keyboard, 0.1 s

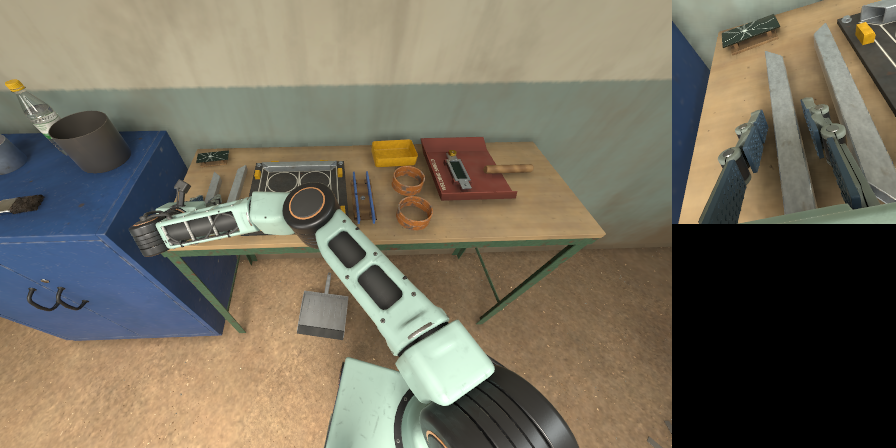R -387 606 561, -5 53 85, 100 0 6, 43. Base. Camera 1454, 0 79 61, 100 0 0

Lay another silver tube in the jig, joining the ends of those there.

> f1
